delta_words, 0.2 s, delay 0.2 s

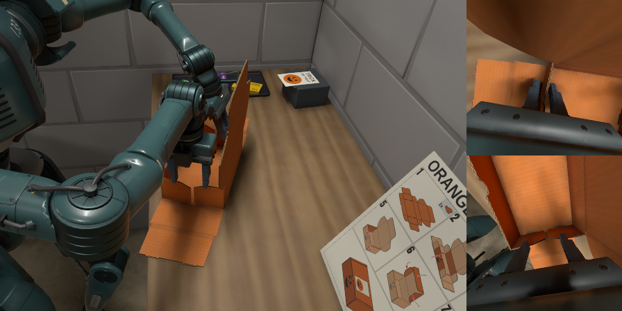R -72 579 586, 1 100 1, 98 -1 -20, 60. L 5 610 798, 34 93 -11, -28 -2 -96, 20. Base. Camera 660, 3 65 76, 100 -4 0

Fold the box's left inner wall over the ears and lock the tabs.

R left 3 down 11 near 1 tipleft 1 open 1 L left 17 up 49 away 68 tipaway 1 ccw 8 tipleft 8 close 6 B500500500
